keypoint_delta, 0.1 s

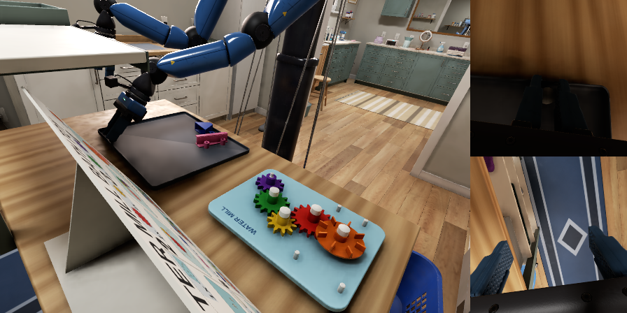R -481 255 991, -17 98 -7, -70 -7 71, 94. L -329 351 658, -51 77 -40, -62 0 79, 19. Camera 377, 5 51 86, 100 -9 0

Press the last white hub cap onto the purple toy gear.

R500500500 L501488500511501485487501515
